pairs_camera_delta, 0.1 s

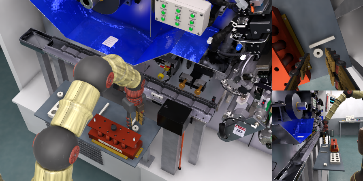R -6 141 1649, 1 65 76, 77 -49 41, 41. Base. Camera 1428, -2 -63 -78

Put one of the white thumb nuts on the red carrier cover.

position x=+0 y=+3 z=+5 rotation rx=+0.9 ry=+0.0 rz=-0.5 | base forward=+0 left=+0 turn_left=+0.0
